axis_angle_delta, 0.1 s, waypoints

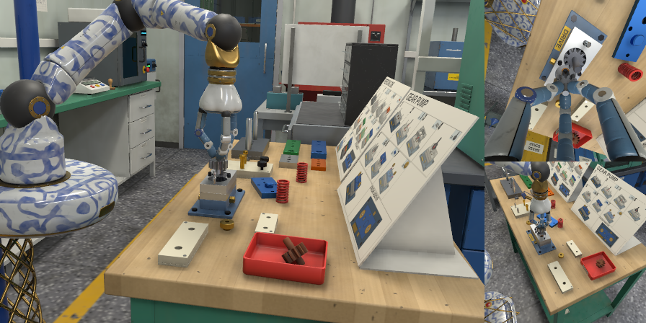R 482 84 977, -2 0 -100, 99 13 -2, 7, tips 0 -11 146, 10 6 147, -10 6 146. Base. Camera 811 -840 1210, -28 93 -25, 96 29 4

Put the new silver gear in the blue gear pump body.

position: -0.1 0.0 -1.8; rotation: 0.90 0.32 0.30 2.8; gripper: 0.0; thumb: 0.0 1.0 -0.5; index: -1.3 -0.8 -0.8; middle: 1.1 -0.6 -0.7
base: 0.0 0.0 0.0
